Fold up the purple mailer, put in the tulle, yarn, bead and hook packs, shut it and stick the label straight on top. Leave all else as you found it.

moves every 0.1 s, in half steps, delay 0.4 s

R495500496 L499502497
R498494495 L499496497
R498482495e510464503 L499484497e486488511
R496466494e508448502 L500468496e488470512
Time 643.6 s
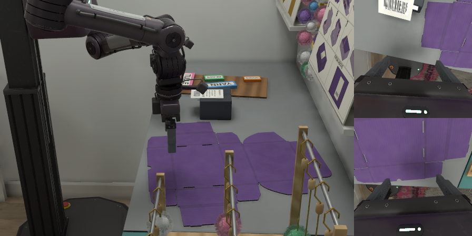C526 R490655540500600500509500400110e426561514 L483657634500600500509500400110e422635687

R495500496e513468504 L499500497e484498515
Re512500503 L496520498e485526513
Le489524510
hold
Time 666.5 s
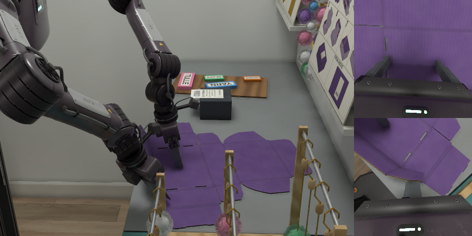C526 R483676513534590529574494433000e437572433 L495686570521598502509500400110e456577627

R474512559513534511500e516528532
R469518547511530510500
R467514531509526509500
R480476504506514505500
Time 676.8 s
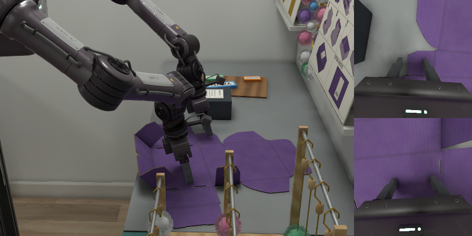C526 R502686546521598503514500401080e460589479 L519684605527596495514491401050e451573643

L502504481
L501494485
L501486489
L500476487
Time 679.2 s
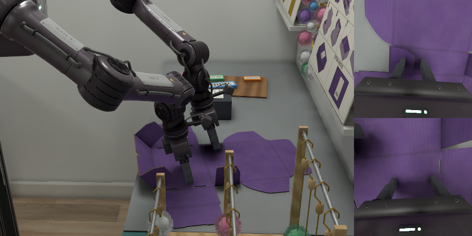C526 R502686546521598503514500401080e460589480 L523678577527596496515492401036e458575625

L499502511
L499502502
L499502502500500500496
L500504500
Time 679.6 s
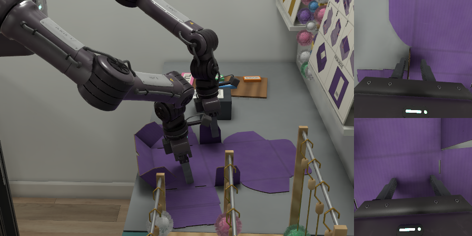C526 R502686546521598503514500401080e460589479 L523676588514599500514498401036e460572624

hold
hold
L500502500500500500496
hold
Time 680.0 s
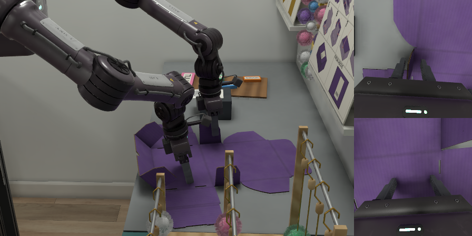C526 R502686546521598503514500401080e460589479 L523676591509600502514500401036e460571621

L500502500500500500496
hold
L500502500500500500496
hold
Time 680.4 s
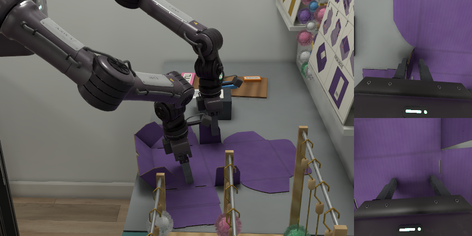C526 R502686546521598503514500401080e460589479 L523676591509600502514500401028e460572621

L500502500500500500496
hold
L500502500500500500496
hold
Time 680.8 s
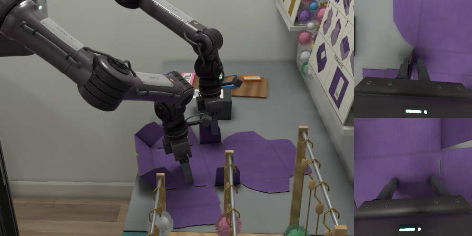C526 R502686546521598503514500401080e460589479 L523676591509600502514500401020e460572621

L500502500500500500497
hold
L499502502500500500497
hold
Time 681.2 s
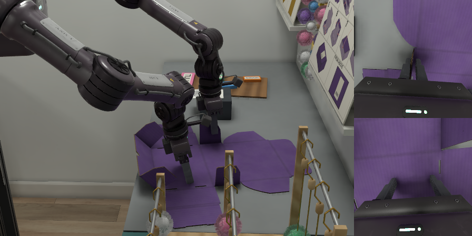C526 R502686546521598503514500401080e460589479 L523676591509600502514500401012e460572621

hold
L493498501
L485492499500500500497
L477488498
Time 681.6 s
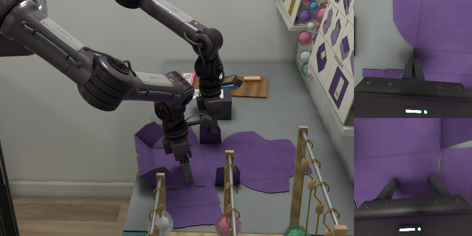C526 R502686546521598503514500401080e460589479 L523676591509600502514500401003e460571621

L469482494
L461482493500500500506
L458484491500502500500
L455490487499504497500
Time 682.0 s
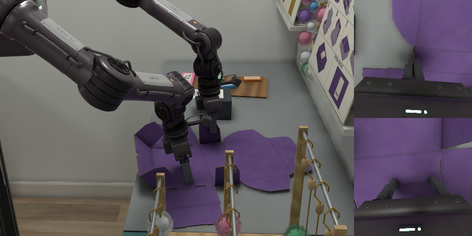C526 R502686546520598503515500401080e460589479 L522676591509600502515500401003e460571624

L451496486499506493500e487490536
L452502484501504489500
L452510484502504487500
L453518486502504487500
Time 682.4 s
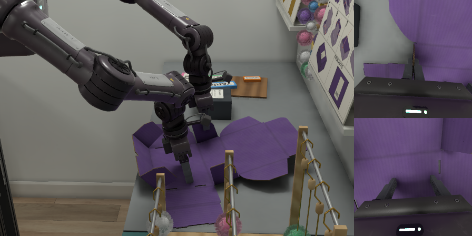C526 R501686546520598504516501401080e460589479 L516673591513599503517501401003e458570632

L456524486500504487500
L460530487502504487500
L464534487501504489500
L474534490500502491500
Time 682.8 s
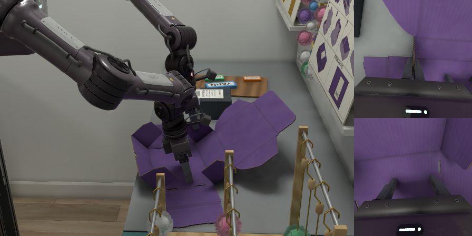C526 R501686546520598503515500401080e460589480 L507672590523597505516501401003e454569640

L479532492498502495500
L487524494498504499500
hold
hold
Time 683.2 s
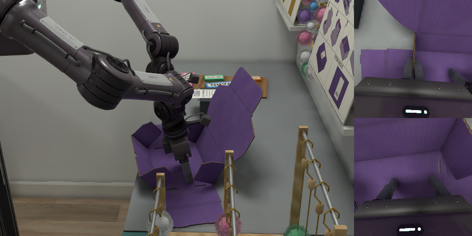C526 R501686546521598503515500401080e460589480 L500675589535594506516501401003e450572644

L495514493
L490518493
L488522492
R502514492500502500470 L488522492
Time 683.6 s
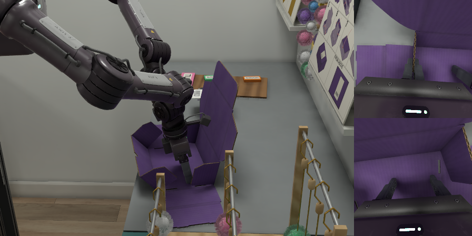C526 R501686546521598503515500401080e460589480 L498678588538592506515500401003e449574645

R494484488500500500500
R485450484 L495510493
R480424486501498498500
R478422485500496496500e509470462
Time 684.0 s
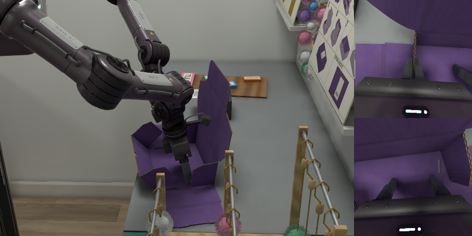C526 R501686546521598503515500401080e460589480 L496680588538592506516500401003e449575645

R478434472502496487500 Le506494496
R478452458503496479500
R480478448504498473500
R482498445506500469500
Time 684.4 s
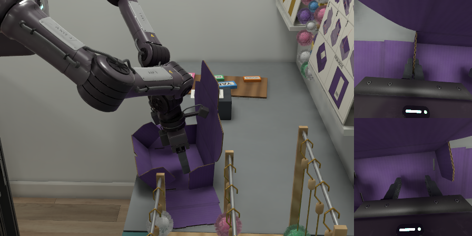C526 R499676544520598503516500401050e460586474 L496681587537593506515500401003e449575645

R484506446507500468500
R484506450508500470500
R489504468504500482500
R497502488502500492500
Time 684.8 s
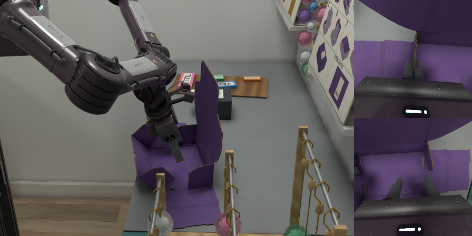C526 R495665536534594506519499402050e457582459 L496681587537593505514500401003e449574644

hold
hold
R496534500
R492564498500502500500e509514518
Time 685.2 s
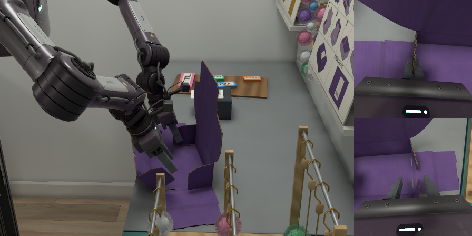C526 R492666526552585509518500402050e448577445 L496681587537593505515500401003e449574644

R489576495e510518525
R493568497500502500497e507520523
R502544501
R515516505
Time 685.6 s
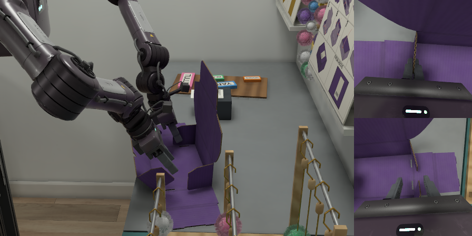C526 R492666526553584510518500402050e448577445 L495681587537593505514500401003e449574644

R522504506
R522504504
R524506505
R523508507
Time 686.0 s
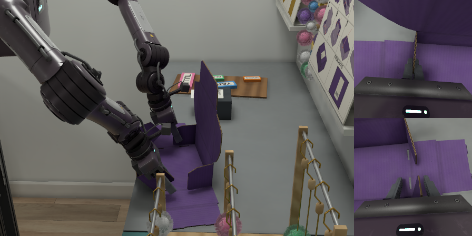C526 R491682525553585509517500401047e450581450 L495681587537593505514500401003e449574644

R523510507
R520512505
R518514504
R513514504
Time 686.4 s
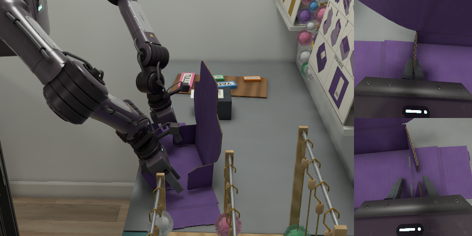C526 R496682526552585509517500401047e451582452 L495681587537593505514500401003e449574644

R507512503500500500460
R500510500501500498460
R496508500499500497460
hold
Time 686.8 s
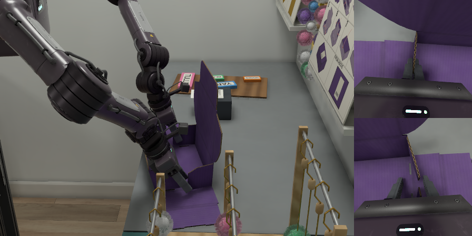C526 R502683528552585509517500401047e452583454 L495681587537593505514500401003e449574644

R496508500501500498460
Re505496503
hold
hold
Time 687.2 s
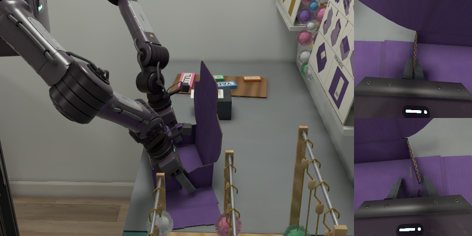C526 R503683528552585509517500401040e453583455 L495681587537593505514500401003e449574644

hold
hold
L498502499
hold
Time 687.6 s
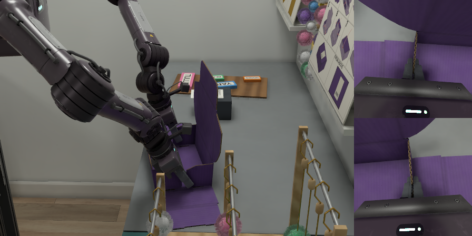C526 R503683528551585509517500401003e453583455 L495681587537593505514500401003e449574644

hold
hold
L500502500500500500511
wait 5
R495508496 L498486499500500500521
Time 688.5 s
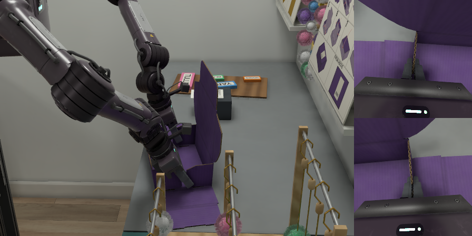C526 R503683528552585509517500401002e453583455 L495681587537593505514500401012e449575644

R495506496 L498450499
R495504496 L497424505498500499472
L492420521494500499500e483454549
L483438541485500499500e458452569
L474476563474500499500e422462589
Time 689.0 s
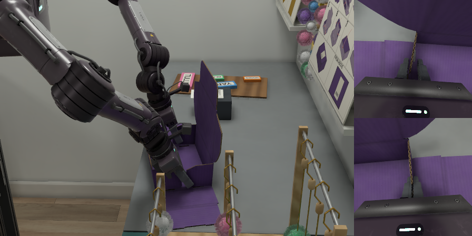C526 R503683528552585509517500401002e453583455 L495680587537593505514500401028e449574645

R496502498 L466506579465500499500e392470595
R498494499 L463516586463500498500e385472582
R498484499 L465514587461500497500
R500472500 L464512585461500497500
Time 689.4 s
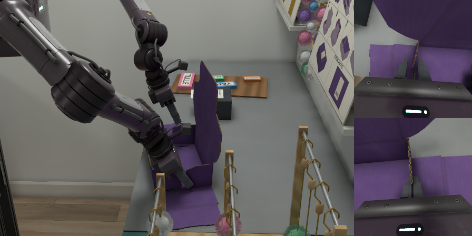C526 R503683528552585509517500401002e453583455 L494664591537593500514494401016e444566656

R498468499 L465518583464500496500
R501472498 L470534577470500499500
R499482497 L477556562477502498500
L487576536487502498500
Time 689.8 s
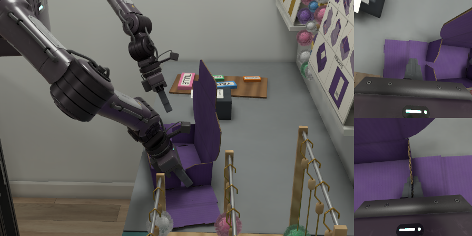C526 R503681528552585509517500401002e453582454 L487666610538589475515468406000e420560674

L493576514
L498542504
hold
R496500498 L496500498
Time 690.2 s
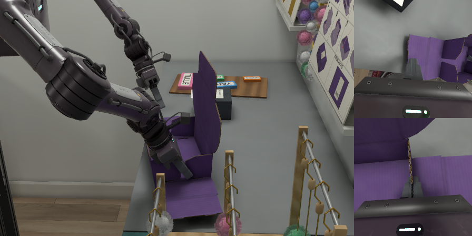C526 R502675528552585509517500401002e452580452 L481673626539580455514447416000e409560677

hold
hold
hold
R501502498
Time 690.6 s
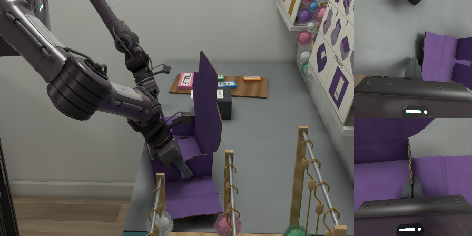C526 R503675528552585509517500401002e452580452 L480683629539580454513445417000e412565675

hold
R499502497
hold
hold
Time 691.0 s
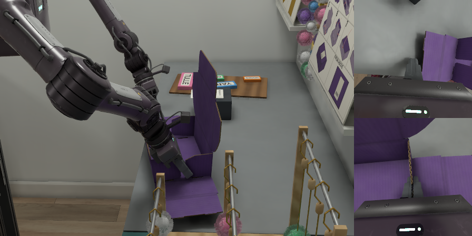C526 R503675528552585509517500401002e452580452 L480683629539580454514446417000e412565675

L502500477500498500500e512498497
L506496459
L506478465506500501500
L501456479513500502500
L503442475517500502500
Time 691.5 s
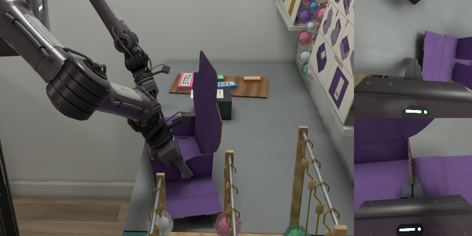C526 R503675528552585509517500401002e452580452 L480683628539580454513446417000e412565675

R495500506504500500500 L502440468521500503500
L504444460522500504500
L507450452524500505500
L509460444528502507500e554494484
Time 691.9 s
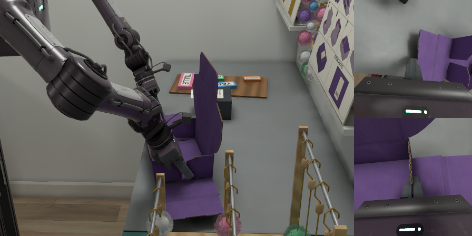C526 R503675527552585507517498401002e452580452 L481678623539582459515450415000e413562676

L509470440531502506500e579500469
L511484436529500505500
L508498442521500503500
L502518483498500499500
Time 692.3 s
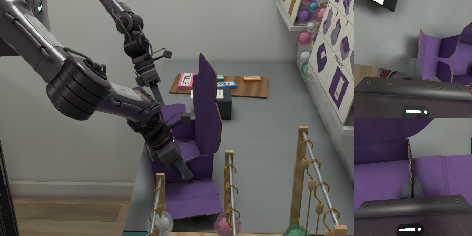C526 R503675527553585507516498401003e452580452 L482665616536589474517466407000e413558676

L491538529475500497500
L487558545463500493500
L491570538460500492500
L497574516462500491500
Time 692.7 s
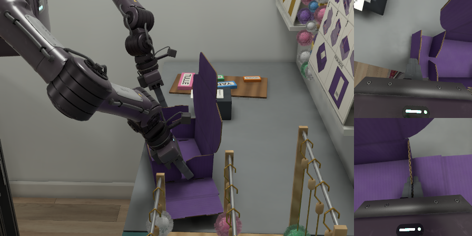C526 R503675527552585508516499401003e452580452 L484661603533594491517485403000e430560669

L503570495469500492500e506534487
L509542473478500494500
L514510462487500496500
R495500502 L508488470
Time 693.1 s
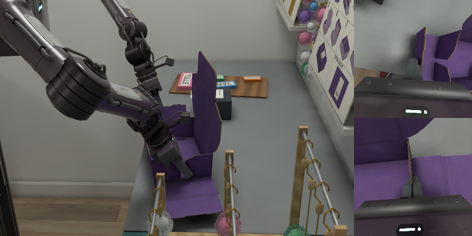C526 R503675528552585509517500401002e452580452 L483672610536588470516462409000e419563673

L505474476
L505464476
L505458471
R495504511 L508458464
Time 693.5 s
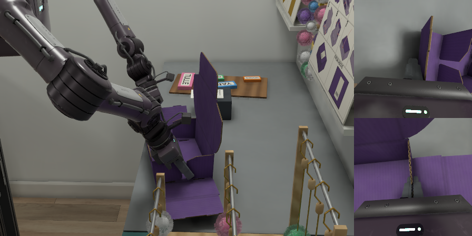C526 R504675527553585507516498401003e452580452 L485682607539581456515447417000e421569671

R495508511 L506464459500502500512
R492512512 L501482461504500502500
R493516510 L498496463504500500525
R496522509 L499504466504500500500
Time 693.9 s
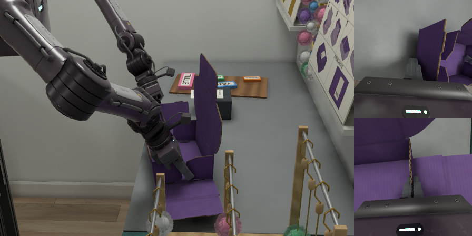C526 R503675526553585506515498401003e452580452 L485675603539580456515447417000e420566672

R497524507e504500506 L500504471504500500537e524502487
R497522507 L498498481
R497518505 L498490490505500503518
L501486480506500501500
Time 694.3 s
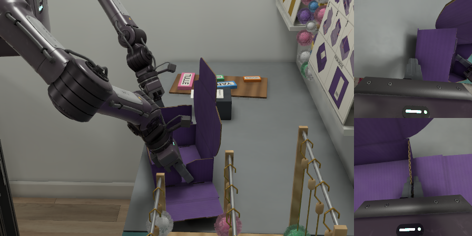C526 R503678527553585506516497401003e452582453 L486670596539581457515448416003e422566671

R496506498 L506486465506500501500
R496506498 L506496454506502501500
L507504452508502502500
L502506468
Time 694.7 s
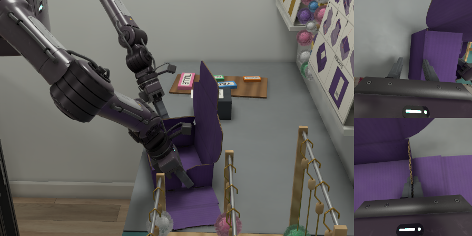C526 R503683528552585509517501401003e453582455 L486669592538583460515451414050e425566670

L502504487
hold
hold
hold
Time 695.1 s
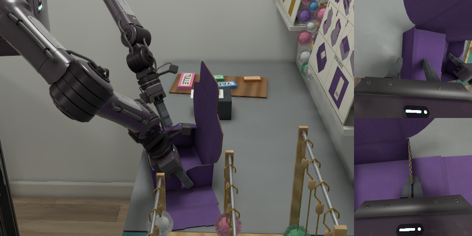C526 R503683528552585509517500401002e453583455 L488667584538585463515455412050e431568666

L510512498512498499500
L520520494526496497500e546506464
L522526495534496494500e555512451
L518530500538496494494e553516445
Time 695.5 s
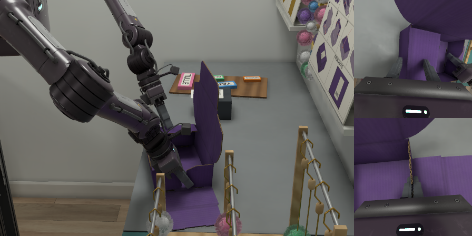C526 R503683528552585509517500401002e453583455 L488667582537585464515456412050e432568665

L515536505538496494500
L514538507539496492486
L511536510533498491500
L511532510522500491490
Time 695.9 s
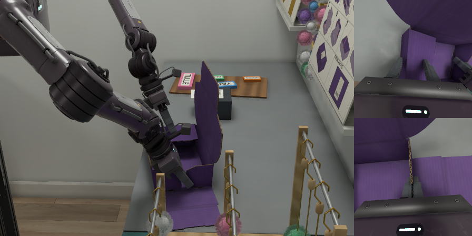C526 R503683528552585509516500401002e453583455 L491670581540589478516470406050e439570659

L506528514513500491500
L505520513505500494491
L501510516
L498502513e502490505
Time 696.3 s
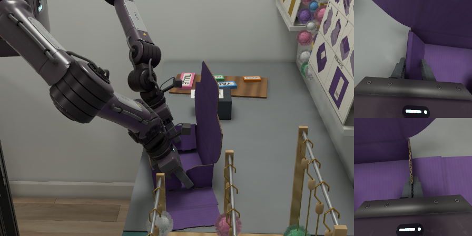C526 R503683528552585509516500401002e453583455 L494677582546589503517495402036e447576646

hold
hold
hold
L499500502500498500489
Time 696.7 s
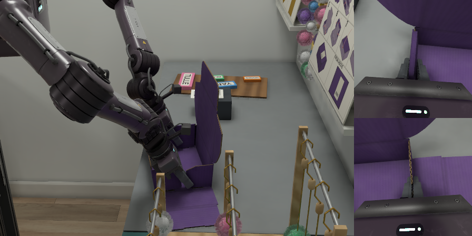C526 R503683528552585509516500401002e453583455 L496681585549587509517500401018e447578644

hold
hold
hold
hold
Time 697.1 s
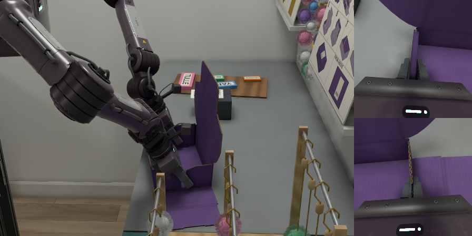C526 R503683528552585509516500401002e453583455 L495681586549587509517500401018e448577645

hold
L500506500
L500512500500500500497
L499516502500500500504
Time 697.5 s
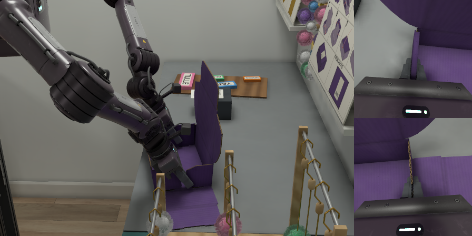C526 R503683528552585509517500401002e453583455 L495681586549587508517500401009e448577645

L499522502
L499524502
hold
hold
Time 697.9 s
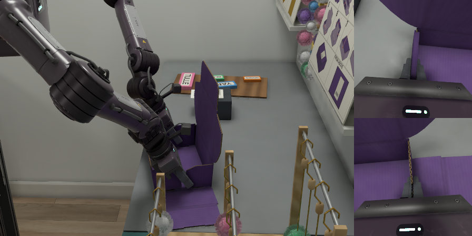C526 R503683528552585509516500401002e453583455 L495681586549587508517500401009e448577645

hold
L497518501500498500500
hold
hold
